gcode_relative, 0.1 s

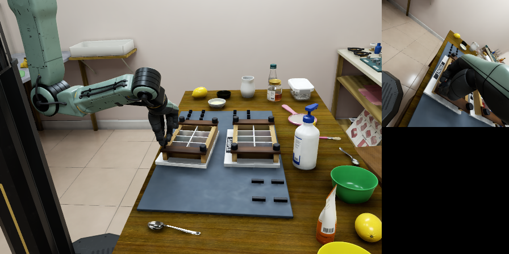R 360 -31 103, 0 0 -100, 41 91 0, 11, tips 21 43 148, 31 72 150, 8 73 150, -13 51 67. Base. Camera 306 -961 577, 14 89 -43, 98 -19 -7

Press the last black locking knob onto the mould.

G91 G1 X0.0 Y0.4 Z-1.8 A0.0 B0.0 C0.0 S0.0
